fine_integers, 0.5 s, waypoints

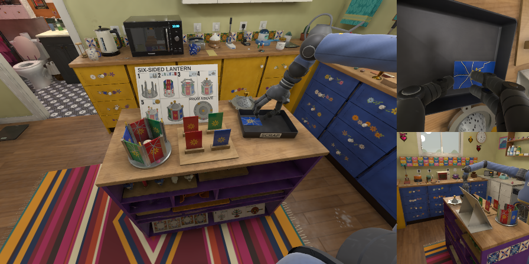R 736 -480 50, 7 34 -94, 19 92 34, 31, tips 0 -29 177, 15 25 178, -15 25 178. Camera 137 -24 554, 72 -13 -68, -18 -98 -1
73588,-47955,5044,3046,30399,5402,3123,0,-2867,17696,1517,2501,17799,-1517,2510,17807

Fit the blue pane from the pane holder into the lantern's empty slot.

70960,-42908,10809,-1759,31159,4392,3004,0,-2690,17697,1517,2532,17869,-1517,2548,17818
